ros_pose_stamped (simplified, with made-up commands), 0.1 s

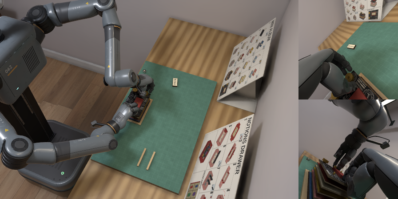R 571 112 90, 27 76 -59, 20 55 81, 0, tips 23 44 80, 23 37 118, 6 44 75, -13 41 66. L 589 214 94, 1 0 -100, -28 -96 -1, 28, tips 17 -25 123, 26 -69 124, 6 -69 125, -13 -40 67. Base. Camera 921 -566 1205, -22 55 -81, 93 38 0
right_pose: {position: {x: 0.5713, y: 0.1117, z: 0.0904}, orientation: {x: 0.156, y: 0.878, z: 0.446, w: 0.077}}
right_gripper: {position: 0.0000}
right_thumb: {thumb_x: 0.0233, thumb_y: 0.0440, thumb_z: 0.0804}
right_index: {index_x: 0.0227, index_y: 0.0369, index_z: 0.1182}
right_middle: {middle_x: 0.0056, middle_y: 0.0441, middle_z: 0.0752}
right_ring: {ring_x: -0.0131, ring_y: 0.0405, ring_z: 0.0664}
left_pose: {position: {x: 0.5888, y: 0.2138, z: 0.0937}, orientation: {x: -0.990, y: 0.139, z: -0.006, w: 0.002}}
left_gripper: {position: 0.0279}
left_thumb: {thumb_x: 0.0172, thumb_y: -0.0249, thumb_z: 0.1233}
left_index: {index_x: 0.0256, index_y: -0.0694, index_z: 0.1244}
left_middle: {middle_x: 0.0056, middle_y: -0.0691, middle_z: 0.1246}
left_ring: {ring_x: -0.0131, ring_y: -0.0403, ring_z: 0.0665}
base: {forward: 0.0000, left: 0.0000, turn_left: 0.000}

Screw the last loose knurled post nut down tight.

right_pose: {position: {x: 0.5710, y: 0.1173, z: 0.0885}, orientation: {x: 0.156, y: 0.878, z: 0.447, w: 0.077}}
right_gripper: {position: 0.0005}
right_thumb: {thumb_x: 0.0234, thumb_y: 0.0446, thumb_z: 0.0800}
right_index: {index_x: 0.0236, index_y: 0.0437, index_z: 0.1215}
right_middle: {middle_x: 0.0056, middle_y: 0.0439, middle_z: 0.0755}
right_ring: {ring_x: -0.0129, ring_y: 0.0405, ring_z: 0.0663}
left_pose: {position: {x: 0.5884, y: 0.2147, z: 0.0925}, orientation: {x: -1.000, y: 0.009, z: 0.000, w: 0.004}}
left_gripper: {position: 0.0277}
left_thumb: {thumb_x: 0.0173, thumb_y: -0.0246, thumb_z: 0.1233}
left_index: {index_x: 0.0252, index_y: -0.0688, index_z: 0.1243}
left_middle: {middle_x: 0.0056, middle_y: -0.0690, middle_z: 0.1246}
left_ring: {ring_x: -0.0134, ring_y: -0.0407, ring_z: 0.0662}
base: {forward: 0.0000, left: 0.0001, turn_left: 0.000}
